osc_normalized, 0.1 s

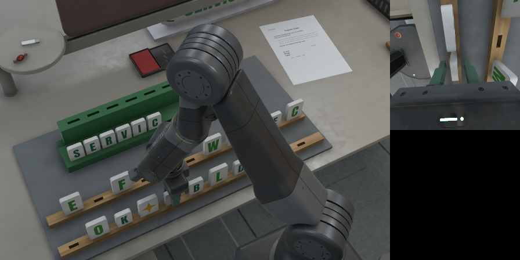R 383 188 59, 0 0 -100, 100 2 0, 36. Base. Camera -278 451 1223, 56 -28 -78, -45 -89 0

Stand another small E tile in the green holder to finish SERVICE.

[0.000, 0.000, 0.000, 0.000, 0.000, 0.000, 0.94, 0.000, 0.000, 0.000]
